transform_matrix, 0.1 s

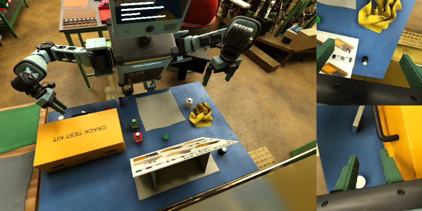R 251 -492 102, 30 48 -82, 94 -1 33, 37. L 470 240 339, 0 0 -100, 0 100 0, 110. Base. Camera 864 -199 812, -56 24 -80, 32 95 6
right matrix: -0.150 0.943 0.298 0.251 0.876 -0.013 0.483 -0.492 0.459 0.334 -0.824 0.102; gripper: 0.037
left matrix: -1.000 0.000 0.000 0.470 0.000 1.000 0.000 0.240 0.000 0.000 -1.000 0.339; gripper: 0.110
base: 0.000 0.000 0.000

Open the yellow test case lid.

right matrix: -0.197 0.888 0.415 0.257 0.892 -0.014 0.452 -0.474 0.407 0.459 -0.790 0.106; gripper: 0.035
left matrix: -1.000 0.000 -0.001 0.470 0.000 1.000 0.000 0.240 0.001 0.000 -1.000 0.339
